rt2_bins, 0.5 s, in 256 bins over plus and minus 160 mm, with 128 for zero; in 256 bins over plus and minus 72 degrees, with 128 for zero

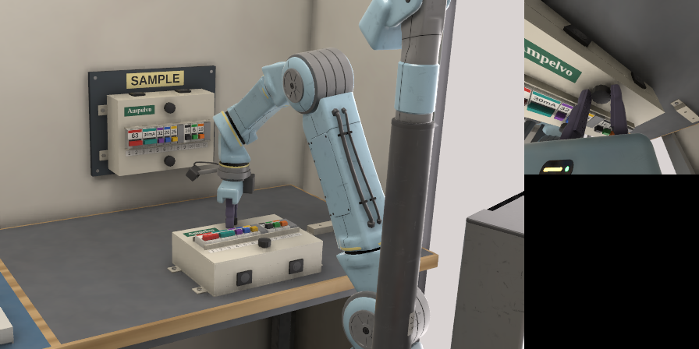R 510 -103 85, 0 0 -100, 57 -82 0, 29. Base. Camera -511 980 621, 63 -72 -28, -75 -66 4

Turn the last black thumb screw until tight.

0 132 139 128 128 128 236 151 128 128 128
